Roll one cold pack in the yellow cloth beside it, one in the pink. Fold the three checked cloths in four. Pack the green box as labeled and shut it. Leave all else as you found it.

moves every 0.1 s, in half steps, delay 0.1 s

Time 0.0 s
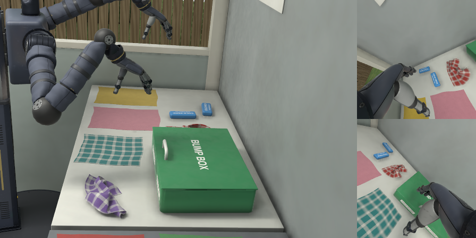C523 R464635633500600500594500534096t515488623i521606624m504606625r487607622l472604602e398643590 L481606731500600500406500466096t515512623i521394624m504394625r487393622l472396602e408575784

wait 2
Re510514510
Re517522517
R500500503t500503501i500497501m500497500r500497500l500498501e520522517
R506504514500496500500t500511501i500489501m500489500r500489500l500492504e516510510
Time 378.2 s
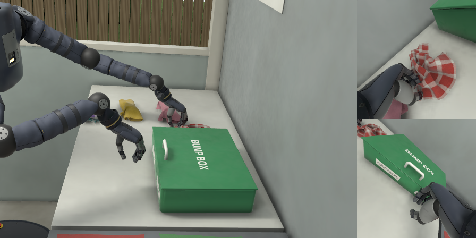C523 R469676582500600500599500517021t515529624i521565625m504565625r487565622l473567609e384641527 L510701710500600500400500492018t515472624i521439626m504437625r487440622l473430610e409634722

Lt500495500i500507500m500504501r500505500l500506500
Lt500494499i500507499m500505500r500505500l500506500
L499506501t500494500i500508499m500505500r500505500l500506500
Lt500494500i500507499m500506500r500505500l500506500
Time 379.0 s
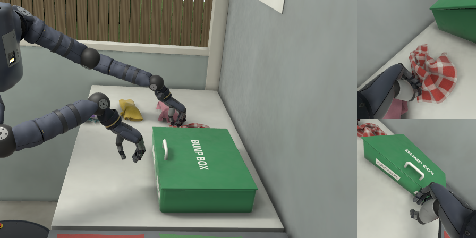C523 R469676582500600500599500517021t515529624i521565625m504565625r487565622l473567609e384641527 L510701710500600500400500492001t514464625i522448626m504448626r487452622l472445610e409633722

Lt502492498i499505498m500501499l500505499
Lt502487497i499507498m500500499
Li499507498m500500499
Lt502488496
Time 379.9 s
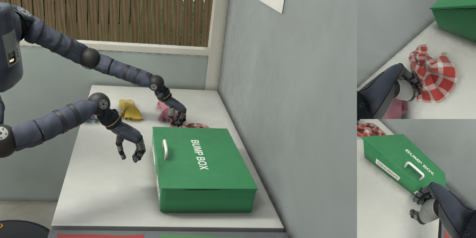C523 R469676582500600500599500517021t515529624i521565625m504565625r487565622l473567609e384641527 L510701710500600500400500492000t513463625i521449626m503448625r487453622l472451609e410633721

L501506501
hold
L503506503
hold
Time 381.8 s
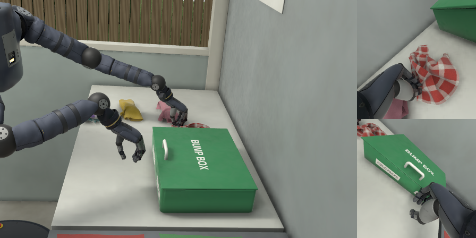C523 R469676582500600500599500517021t515529624i521565625m504565625r487565622l473567609e384641527 L512701710500600500400500492000t513463625i521449626m503448625r487453622l472451609e411632719

hold
L501506501
hold
L501506501
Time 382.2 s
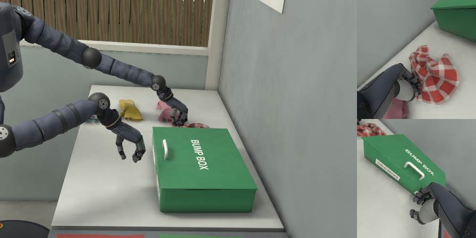C523 R469676582500600500599500517021t515529624i521565625m504565625r487565622l473567609e384641527 L512701710500600500400500492000t513463625i521449626m503448625r487453622l472451609e412632718

hold
L501506501
hold
hold
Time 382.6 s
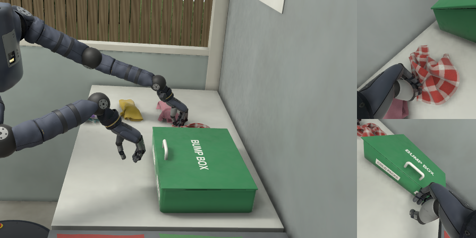C523 R469676582500600500599500517021t515529624i521565625m504565625r487565622l473567609e384641527 L513701710500600500400500492000t513463625i521449626m503448625r487453622l472451609e412632718

hold
L496502501t503482494i499510496m501505498
L492500500t504475490i499514494m501507497
L487496499
L482492496t504475490
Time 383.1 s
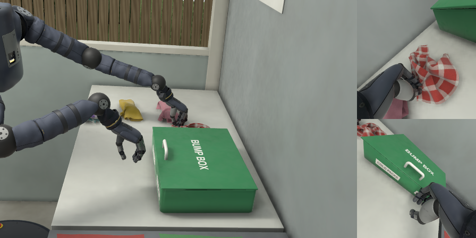C523 R469676582500600500599500517021t515529624i521565625m504565625r487565622l473567609e384641527 L512701710500600500400500492000t513463625i521449626m504448626r487453622l472451609e411632720

L476490493e480504540
L469492492500502500500
L462498490500506500500
L455500486499508501500
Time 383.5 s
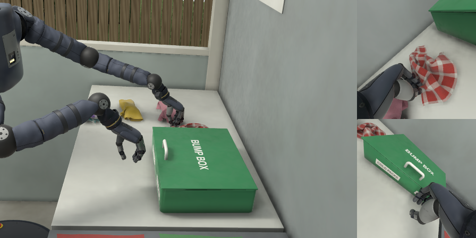C523 R469676582500600500599500517021t515529624i521565625m504565625r487565622l473567609e384641527 L507700709500600500400500492000t514463625i523450626m504448626r487453622l472451609e407634727

L448500482499510501500
L443498480500510500500
L438500477500508500500
L436500476500508500500
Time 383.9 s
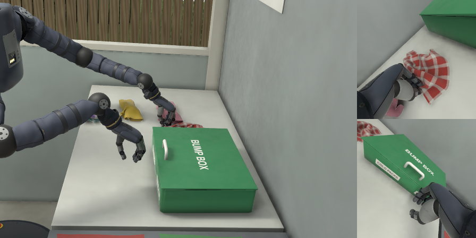C523 R469676582500600500599500517021t515529624i521565625m504565625r487565622l473567609e384641527 L496700705500600500400500499000t514463625i523450626m504448626r487453622l472451609e399637737

L435500472499508501500
L434500470499508501500
L434500470499510501500
L435500472499510501500
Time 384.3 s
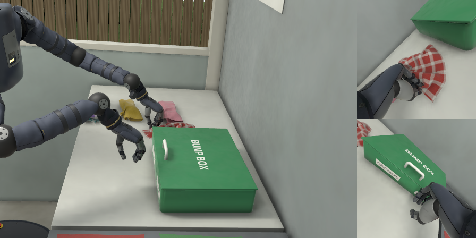C523 R469676582500600500599500517021t515529624i521565625m504565625r487565622l473567609e384641527 L482700700500600500400500505000t514463625i523450626m504448626r487453622l472451609e390639744

L438500472500508500500e475498523
L441500469501508501500
L445500468501510501500
L448502468499512501500
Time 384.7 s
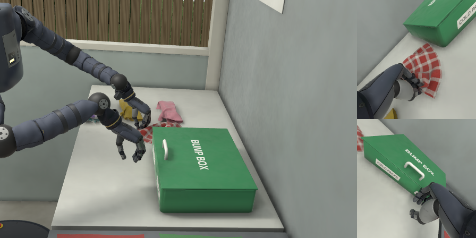C523 R469676583500600500599500517021t515529624i521565625m504565625r487565622l473567609e384641527 L469699693501600500401501511000t514463625i523450626m504448626r487453622l472451609e384639749

L450500465499512501500
L452500463500512500500
L453500459500514500500
L453502456499514501500
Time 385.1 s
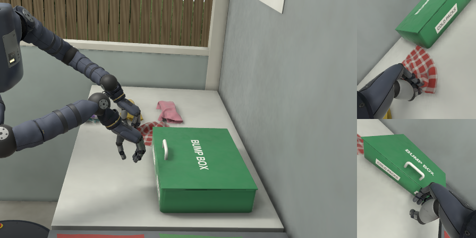C523 R469676583500600500599500517021t515529624i521565625m504565625r487565622l473567609e384641527 L458699686501600500402500520000t514463625i523450626m504448626r487453622l472451609e380640751

L455500455500512500500
L455500458500512500500
L455500460500512500500
L456500462500512503500
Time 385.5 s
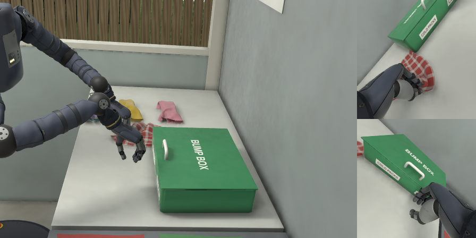C523 R469676582500600500599500517021t515529624i521565625m504565625r487565622l473567609e384641527 L448700677501600500404501529000t514463625i523450626m504448626r487453622l472451609e378642750

L458500466499514501500
L458500472500514500500
L456500479500514500500e493498504
L456500482500514500500e494494508
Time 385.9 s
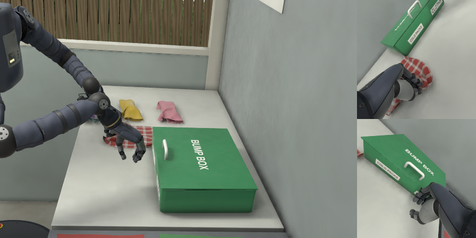C523 R469676582500600500599500517021t515529624i521565625m504565625r487565622l473567609e384641527 L439700669500600500407500538000t514463625i523450626m504448626r487453622l472451609e377644749

L459500484500514500500
L459500484500516500500
L467500490500516500500
L476500499500514500500
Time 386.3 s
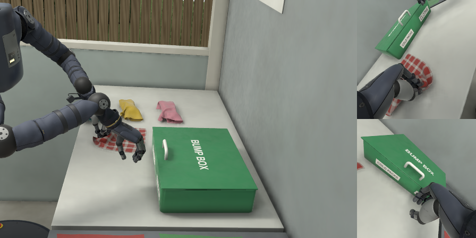C523 R469676582500600500599500517021t515529624i521565625m504565625r487565622l473567609e384641527 L430699666500600500412500548000t514463625i523450626m504448626r487453622l472451609e375643751

L483500508499510501500
L484500516499508501500
L487500527501508501500
L489500534500508500500
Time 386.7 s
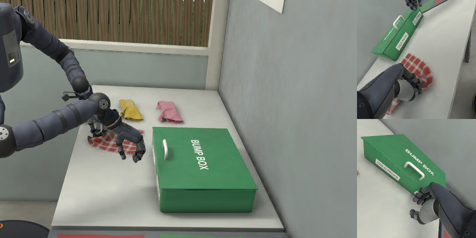C523 R469676582500600500599500517021t515529624i521565625m504565625r487565622l473567609e384641527 L426699667500600500416500555000t514463625i523450626m504448626r487453622l472451609e373641754

L490500541500506500500
L492500542500506500500
L496500535500506500500
L499500527
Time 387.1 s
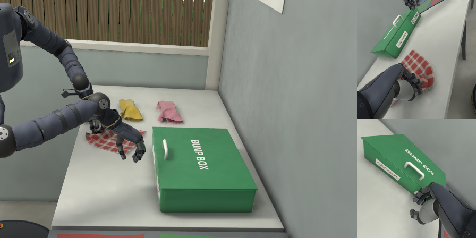C523 R469676583500600500599500517021t515529624i521565625m504565625r487565622l473567609e384641527 L424699675500600500419500559000t515463625i523450626m504448626r487453622l472451609e369635760

L499500516
hold
hold
hold
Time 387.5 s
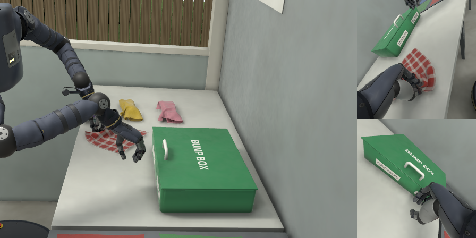C523 R469676582500600500599500517021t515529624i521565625m504565625r487565622l473567609e384641527 L423699679500600500420500560000t515463625i523450626m504448626r487453622l472451609e367632763

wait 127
Rt500492500i500508500m500508500r500508500l500508500 Lt503478492i497511496m501505497r500498500l500498501
Rt500484500i500516500m500516500r501512500l500514500 Lt501494497i499496500m500493499r500491501l497489503
Rm500514500r500512500 Lt501515499i500480501m500483500r498474501l498476502
Rt500491500r500509500 Lt501524499i500472499m500473500r500469501l501470499
Rl500504500 Lt500526500i499473499m500477500r501477499
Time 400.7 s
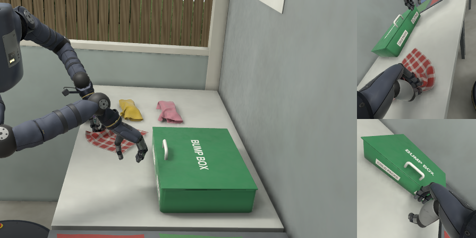C523 R469676582500600500599500517046t515516624i521578625m504578625r488576622l473579609e384641527 L423699679500600500420500560004t515462624i521445626m504442625r487443623l470440611e367632763

Lt500515500i499486499m500487500r502488498l502489498
Lt500505500r501496499l501496499
hold
hold
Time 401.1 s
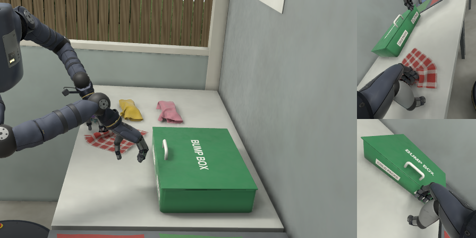C523 R469676582500600500599500517052t515513624i521580625m504580625r487581622l473583609e384641527 L423699679500600500420500560053t515487624i521420625m504420626r488419622l472418609e367632763

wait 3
L500498500
R499500501 L500496500
L500496500
R499500504 L500496500
L500494500
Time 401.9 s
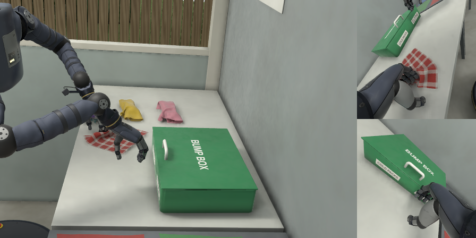C523 R469676583500600500599500517052t515513624i521580625m504580625r487581622l473583609e384641527 L423699679500600500420500560052t515487624i521420625m504419626r488419622l473417609e367631763

R499500504 L500490500
R497500506500502500500 L501484501
R494500511500504500500 L504476501
R492500517500506500500 L507468501
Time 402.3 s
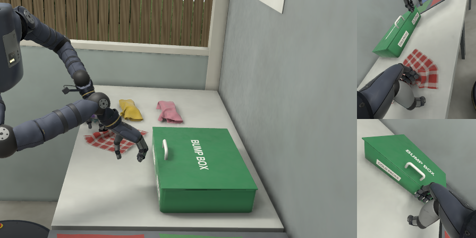C523 R468676584500600500599500516052t515513624i521580625m504580625r487581622l473583609e384642528 L424697679500600500420500560052t515487624i521420625m504419626r488419622l473417609e367631763

R490500521 L508464503500498500500
R489502525500506500500 L513466504
R487504533500508500500 L514474506500496500500
R484506541500510500500 L521480507500496500500
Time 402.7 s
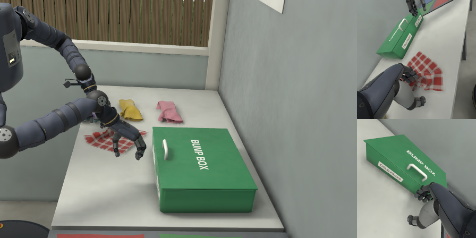C523 R466676588500600500599500512052t515513624i521580625m504580625r487581622l473583609e385644530 L425690679500600500420500560052t515487624i521420625m504419626r488419622l473417609e368628764

R482506552500514500500 L528486511500496500500
R477508565500516500500 L538488516500496500500
R473510578500516500500 L547490518500494500500
R470512583500516500500 L552492521500494500500
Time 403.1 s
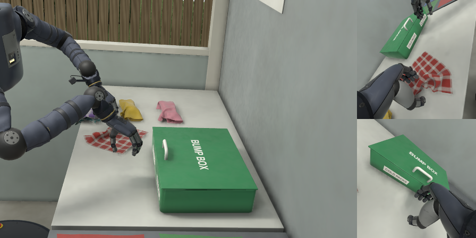C523 R462677599500600500600500503052t515513624i521580625m504580625r487581622l473583609e387649538 L431686682500600500418500557052t515487624i521420625m504419626r488419622l473417609e370626764

R472514588500516500500 L557494523500496500500
R472516588500516500500e520524576 L559494523500496500500e524490493
R475516585499518501500 L559496523500494500500
R479516578500516500500 L557498523500494500500
